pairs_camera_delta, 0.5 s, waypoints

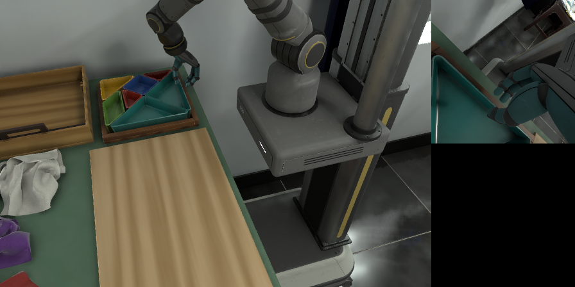R -99 -184 1119, -30 75 59, 91 4 41, 18, tips 12 24 104, 20 55 105, 5 54 105. Base. Camera 1486, 0 -73 -69

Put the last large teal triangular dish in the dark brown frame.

position x=-5 y=-5 z=-15 rotation rx=-0.6 ry=+0.5 rz=+0.1 grip=+14 thumb thumb_x=+0 thumb_y=-8 thumb_z=+0 index index_x=+0 index_y=+9 index_z=+0 middle middle_x=+0 middle_y=+10 middle_z=+0 | base forward=+0 left=+0 turn_left=+0.0
